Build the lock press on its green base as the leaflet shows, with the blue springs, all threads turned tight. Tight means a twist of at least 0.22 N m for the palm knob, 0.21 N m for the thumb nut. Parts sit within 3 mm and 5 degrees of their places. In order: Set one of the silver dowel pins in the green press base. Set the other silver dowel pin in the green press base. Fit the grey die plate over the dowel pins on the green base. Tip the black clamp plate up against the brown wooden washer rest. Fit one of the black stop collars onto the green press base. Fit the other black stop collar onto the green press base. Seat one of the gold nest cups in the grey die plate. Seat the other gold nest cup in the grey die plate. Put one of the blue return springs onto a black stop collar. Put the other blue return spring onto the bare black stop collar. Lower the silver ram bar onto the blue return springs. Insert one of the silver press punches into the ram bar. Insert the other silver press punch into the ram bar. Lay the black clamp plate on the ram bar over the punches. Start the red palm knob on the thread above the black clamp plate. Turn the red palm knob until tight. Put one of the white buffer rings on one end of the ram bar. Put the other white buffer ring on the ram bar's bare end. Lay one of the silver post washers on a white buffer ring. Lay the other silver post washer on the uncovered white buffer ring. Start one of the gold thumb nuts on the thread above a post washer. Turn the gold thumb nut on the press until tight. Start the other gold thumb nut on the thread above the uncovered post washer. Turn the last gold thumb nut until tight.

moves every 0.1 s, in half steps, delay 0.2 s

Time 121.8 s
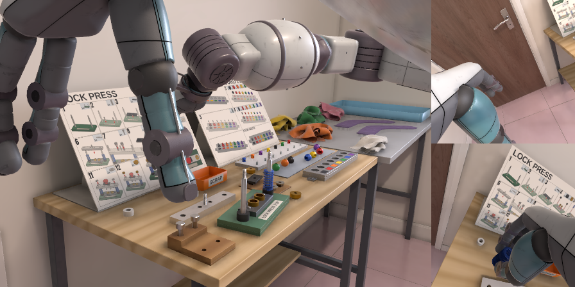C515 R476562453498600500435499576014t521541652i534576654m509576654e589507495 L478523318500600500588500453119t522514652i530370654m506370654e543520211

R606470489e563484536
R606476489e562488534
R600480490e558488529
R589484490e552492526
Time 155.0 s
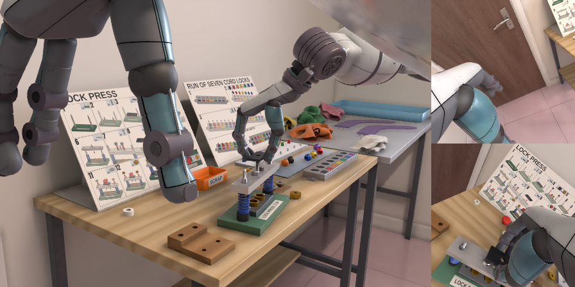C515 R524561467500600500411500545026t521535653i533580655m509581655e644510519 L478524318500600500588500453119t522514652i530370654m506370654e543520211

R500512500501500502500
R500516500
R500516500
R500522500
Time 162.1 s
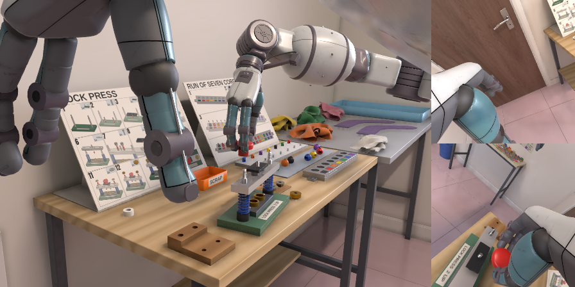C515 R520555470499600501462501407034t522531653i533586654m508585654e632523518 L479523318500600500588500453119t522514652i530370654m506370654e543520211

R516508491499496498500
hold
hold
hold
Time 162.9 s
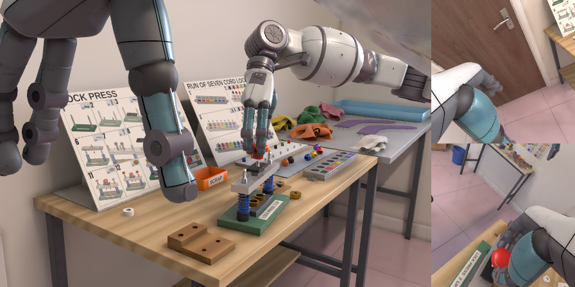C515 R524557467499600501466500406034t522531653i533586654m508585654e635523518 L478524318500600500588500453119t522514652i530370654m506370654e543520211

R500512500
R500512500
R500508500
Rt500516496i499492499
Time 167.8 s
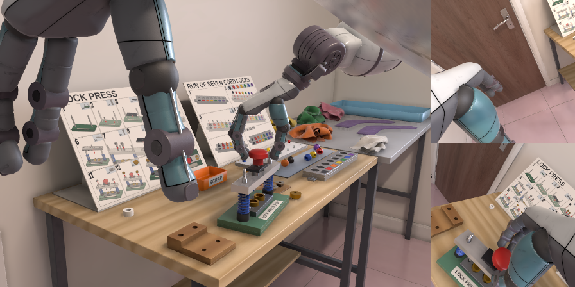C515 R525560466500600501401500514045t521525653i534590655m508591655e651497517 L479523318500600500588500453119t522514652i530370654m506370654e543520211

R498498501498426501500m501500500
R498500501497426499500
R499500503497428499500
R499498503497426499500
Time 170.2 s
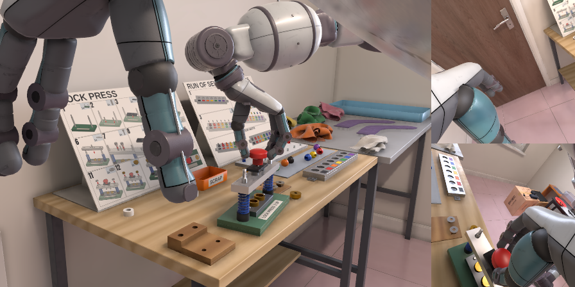C515 R524560467500600500600500510035t521531653i534586654m508586654e598489496 L478524318500600500588500453119t522514652i530370654m506370654e543520211

R498502501498608501500i499491498e532506523
R499502503498610501500
R501502502498610501500
R501502502499610503500e581542557
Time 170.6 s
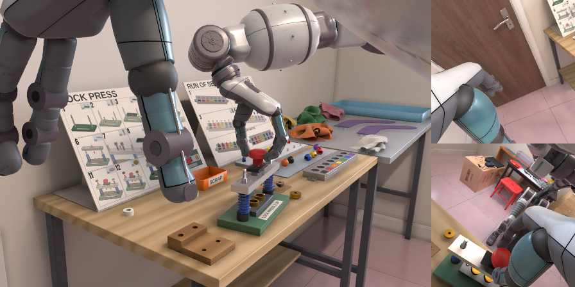C515 R524560467500600501587501451034t521531653i534586654m509585654e602490498 L478523318500600500588500453119t522514652i530370654m506370654e543520211

R501502502497610503500e596550561
R503502501497612503500
R502502499497612503500e610532549
R502500499499610503500
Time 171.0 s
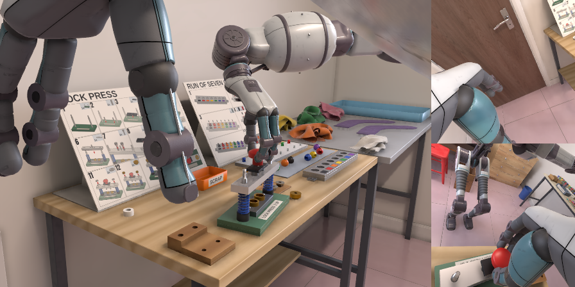C515 R524560467500600501528501404034t521530653i534585654m509585654e617496508 L478523318500600500588500453119t522514652i530370654m506370654e543520211

R502500499499606503500e609496527
R502500499499600503500
R502500499499590503500e582474508
R502500499499582503500e565464500
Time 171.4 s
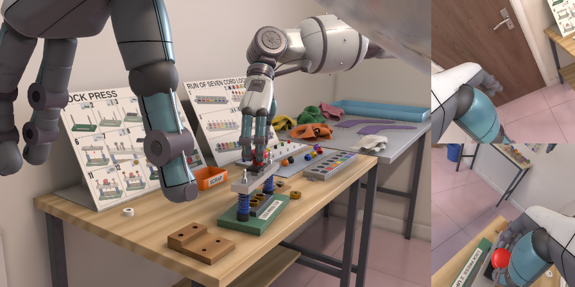C515 R524560467501600501454501411034t521530653i534585654m509585654e638498516 L478524318500600500588500453119t522514652i530370654m506370654e543520211

R501500497500574504500
R501500497500568504500
R501500497501564502500e524478496
R501500497501564502500e513500501
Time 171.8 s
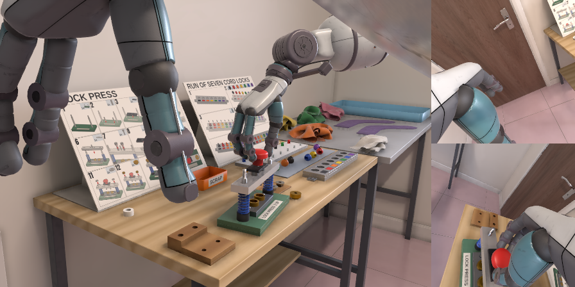C515 R524560467500600500414500450034t521530653i534585654m509585654e651491516 L479524318500600500588500453119t522514652i530370654m506370654e543520211

R501502497501564502500e505522507
R500502496501566502500e493534509
R498502496502568499500e476542510
R498502496502576499500e457544507
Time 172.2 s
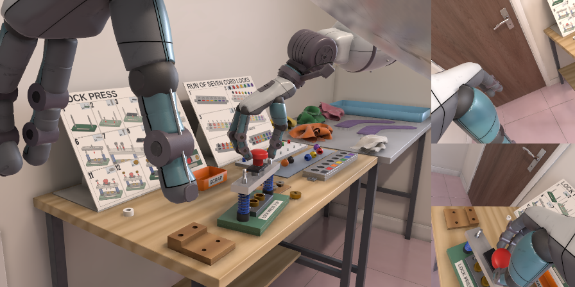C515 R524560466499600500400499499034t520530653i534585654m509585654e654492516 L479524318500600500588500453119t522514652i530370654m506370654e543520211

R498502496503586501500e437554505
R499502494503596501500e416542497
R499504494501604502500
R498504494502608499500e383474465
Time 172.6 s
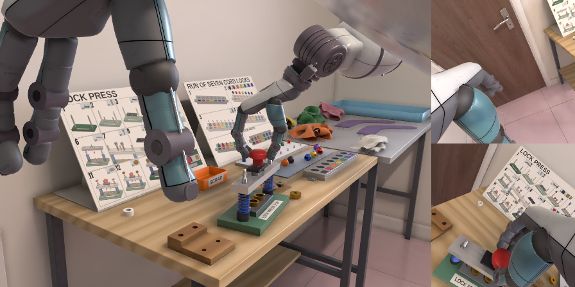C515 R524560466499600500412499547034t520530653i534585654m509585654e647500518 L479523318500600500588500453119t522514652i530370654m506370654e543520211

R498504494502610499500e377458452
R499504494503610497500e381456446
R499504494503610497500e391442438
R498504494503610497500e405422430
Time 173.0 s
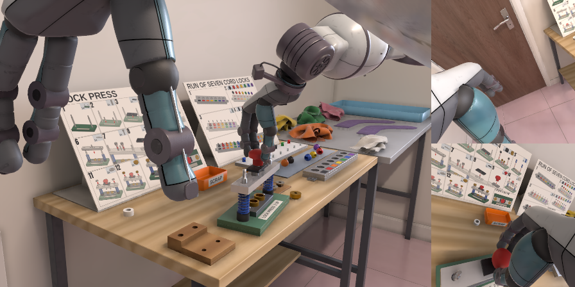C515 R524560466498600499469500595034t519531653i534585654m509586654e626498512 L479523318500600500588500453119t522514652i530370654m506370654e543520211

R498504496501610497500e417426429
R498504496501598497500e437440438
R498504496501572497500e457460455
R498504496501550497500
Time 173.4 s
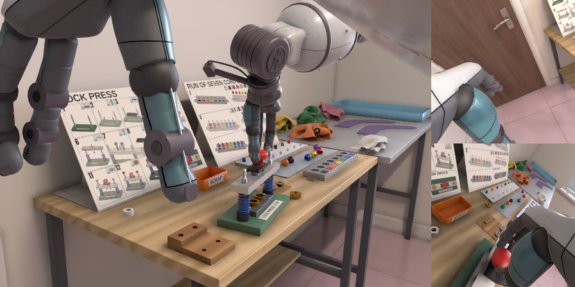C515 R524561466499600500551501586034t521531653i534586654m509586654e605482497 L479524318500600500588500453119t522514652i530370654m506370654e543520211

R499504498500540500500e479490481
R499506498500538500500e482456464
R500506496499536498500t502514497i498491498m500491497e481400425
R499504498500528500500t501506499i499496499m500496499e485402424
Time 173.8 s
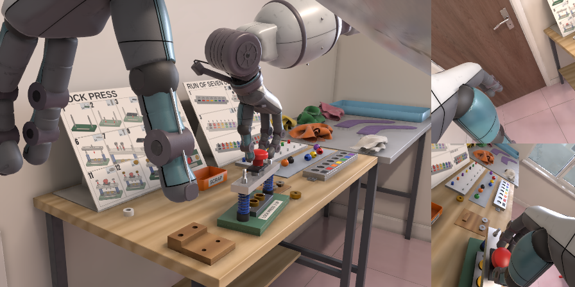C515 R524561466499600501573500568034t521531653i534586654m509586654e601479493 L479523318500600500588500453119t522514652i530370654m506370654e543520211

Rt499500500i500501500m500501500
R500506500497470499500t499499500e509500507
R500506500499422498500e531534548
R501506497499392498500t499499500i500499500m500501500e551546569
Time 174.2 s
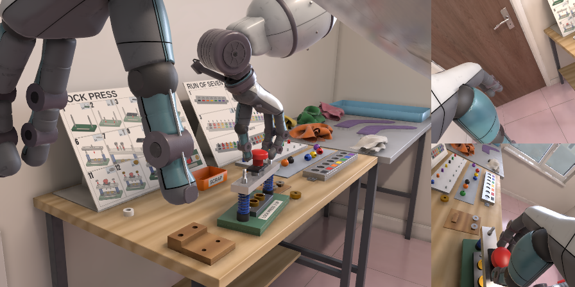C515 R524561465499600501582500557037t522531653i534588654m509587654e599464482 L478524318500600500588500453119t522514652i530370654m506370654e543520211

R500504496500382500500t499498500i500501500m500502500e566554578
R500502496498382501500t499496500i500503500m500504500e581562583
R500502496498382501500t500497500e594578588
R500502496498382501500m500502500e607596592
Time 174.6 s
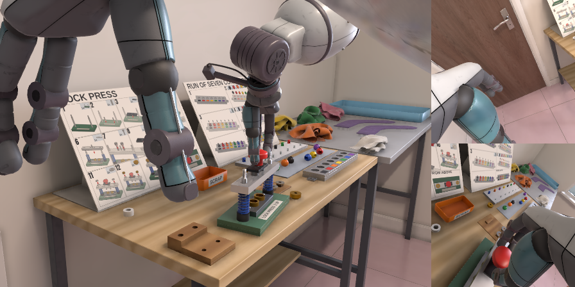C515 R524561465500600500522500598041t521529653i534590655m509589655e607471493 L479523318500600500588500453119t522514652i530370654m506370654e543520211

R501502497499382503500
R502500499499386503500
R502498499499392503500i500499500m500498500
R502498499499398503500i500498500
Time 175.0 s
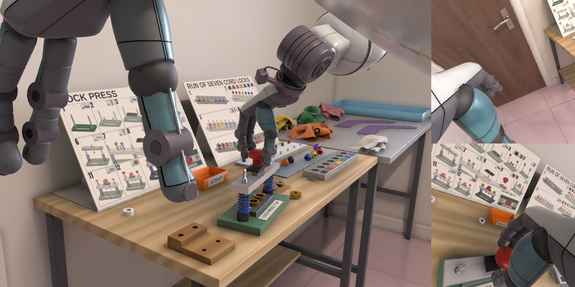C515 R524561465500600500444500583046t521526653i534592654m509593655e627488510 L478523318500600500588500453119t522514652i530370654m506370654e543520211

R501500502498406501500m500498500e585542527
R502498504496412502500
R501498502496418502500e551528513
R501500502496424502500i500501500
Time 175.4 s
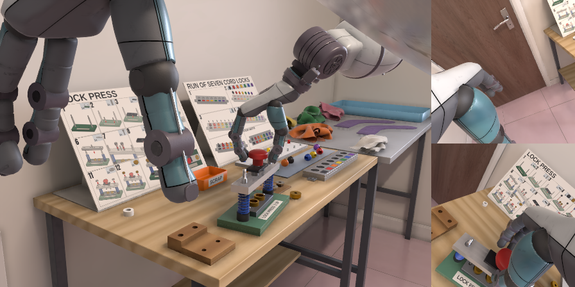C515 R524561465501600501404500527044t521526653i534590654m509591655e646497517 L479524318500600500588500453119t522514652i530370654m506370654e543520211

R499500503498428501500t500499500e516520506
R499502503498430501500e503512503
R499500503498430501500
R499500503498428501500e477522501
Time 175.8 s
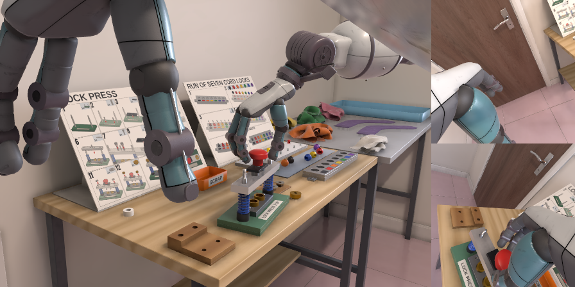C515 R524561465500600501403500474044t521526653i534591654m509591655e653502519 L479523318500600500588500453119t522514652i530370654m506370654e543520211

R499498503498426501500
R498500501499420498500e449526498
R498502501499414498500
R498500501499406498500e414518487
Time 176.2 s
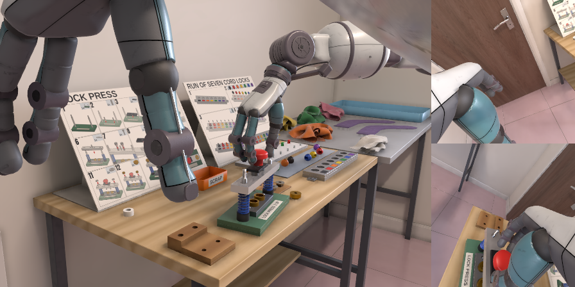C515 R524561466499600501433500425045t522525653i534591654m509591655e647507519 L479523318500600500588500453119t522514652i530370654m506370654e543520211

R498500501499394498500
R498500501501386497500e387508470
R496502500501382497500e379504460
R496500500501382497500e383496454
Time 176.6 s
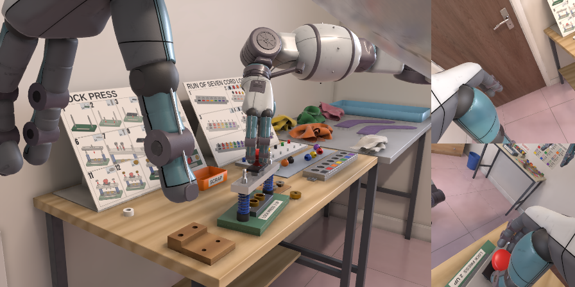C515 R524561466498600500489500401046t522525653i534591654m509591655e634511517 L479523318500600500588500453119t522514652i530370654m506370654e543520211

R497498499503382497500
R497498499503382497500e406472449
R497500499503382497500e421424442 Le506496498
R499498498503382497500t500503500i499497500m500496500e438400442
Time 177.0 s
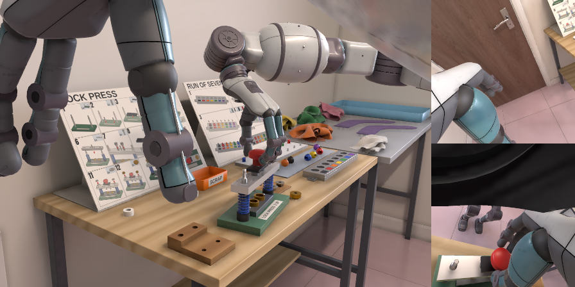C515 R524561466498600499566501424046t522525653i534591654m509591655e612511509 L478524318500600500588500453119t522514652i530370654m506370654e543520211

R501498497506382498500t500506500i499494500m500493500e457398445
R500496500504404498500t500509500i500491500m500490500e475416456
R500496500504446498500t500509500i500501500m500495500
Rt500501500i500498499m500499499
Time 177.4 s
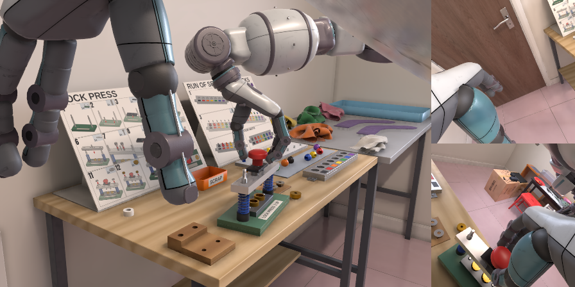C515 R523561466499600499600501497038t522529653i534589655m509586655e599495499 L478524318500600500588500453119t522514652i530370654m506370654e543520211

Rt501507498i499495499m500497498
Rt501511497i499491498m500494497
Rt501512497
R501500502500506500500t501515496i499491498m500493497
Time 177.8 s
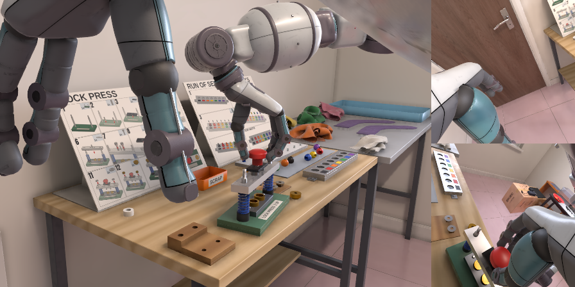C515 R524561466499600500599501511035t522530653i534588655m508584655e598489496 L478524318500600500588500453119t522514652i530370654m506370654e543520211

R501500502500542500500t501510498i499494499m500496499e507504506
R499500503500582500500t501511498m500495499e517510514
R500498504498606501500t502512498i499493499m500494498e530510524
R502498504498610501500t503514497i499491498m500493497e549508533
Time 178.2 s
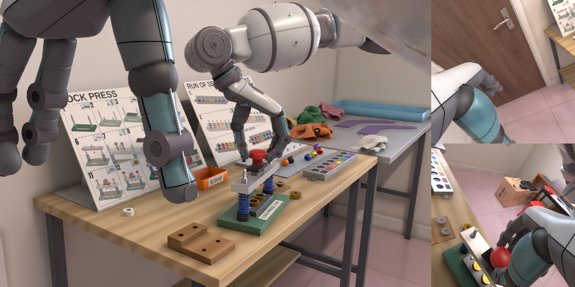C515 R524561466499600501600501492035t521531653i534587655m509584654e598490496 L478524318500600500588500453119t522514652i530370654m506370654e543520211

R502498504498610501500t503515497e562506539
R502498504498610501500t503517496i499489498m500491497e578528551
R502498504496610502500e591546559
R503498503497612503500
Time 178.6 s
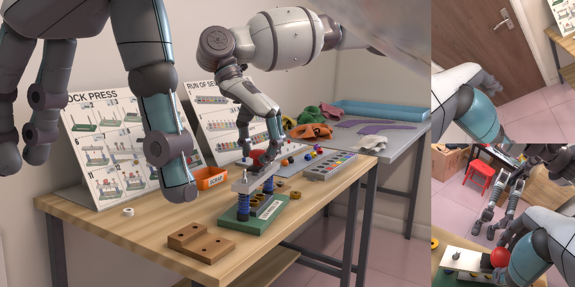C515 R523561466500600502566501425034t521531653i534587655m509584654e607491502 L478524318500600500588500453119t522514652i530370654m506370654e543520211

R503498503497612503500
R504498500497610503500
R504498500497606503500e609488527
R504498498497602503500
